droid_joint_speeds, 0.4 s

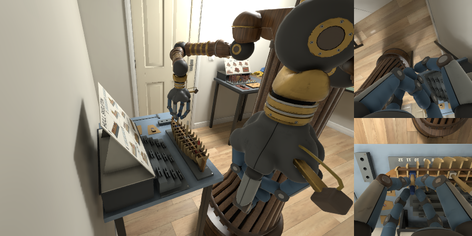R joints 70 84 -103 140 76 -86 26, 441 -268 163, 0 0 -100, 70 71 0, 23, tips 0 -21 179, 21 0 179, 0 21 179, -21 0 179. L joints 73 93 -79 115 98 -99 -117, 581 411 357, -1 0 -100, 94 35 -1, 4, tips 0 17 166, -25 0 113, -1 -7 177, 15 0 151. Torso joints 383. Base. Camera 812 545 645, -36 -80 -49, -92 39 4

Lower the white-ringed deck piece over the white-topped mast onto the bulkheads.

[0.00, 0.04, 0.08, 0.01, 0.09, -0.03, 0.00, 0.88, 0.000, -0.003, 0.000, 0.000, 0.000, -0.003, 0.000, 0.000, 0.000, 0.000, 0.000, 0.000, 0.00, 0.00, 0.00, 0.00, 0.00, 0.00, 0.00, 0.97, 0.000, 0.003, 0.008, 0.000, 0.000, 0.000, 0.000, 0.000, 0.000, 0.000, 0.000, 0.000, 0.000, 0.000, 0.000, 0.000]
